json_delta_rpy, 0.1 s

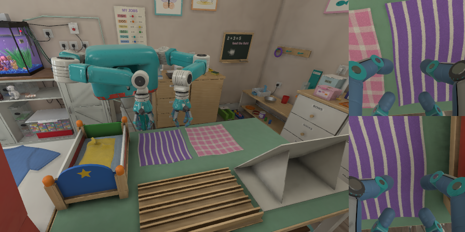R 507 -25 137, 10 -2 -99, -89 -46 -8, 44, tips 0 -28 123, 29 0 123, 0 29 123, -29 0 123. L 554 145 137, 11 -2 -99, 44 -89 7, 44, tips 0 29 123, 29 0 123, 0 -29 123, -28 0 123. Base. Camera 1118 -178 546, -78 39 -50, 44 90 3

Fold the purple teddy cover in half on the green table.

{"right": {"position": {"x": 1.1, "y": -0.2, "z": -8.3}, "rotation": {"roll": -0.3, "pitch": 0.1, "yaw": 1.7}}, "left": {"position": {"x": -2.0, "y": 1.1, "z": -8.4}, "rotation": {"roll": 0.0, "pitch": 0.2, "yaw": 1.7}}}
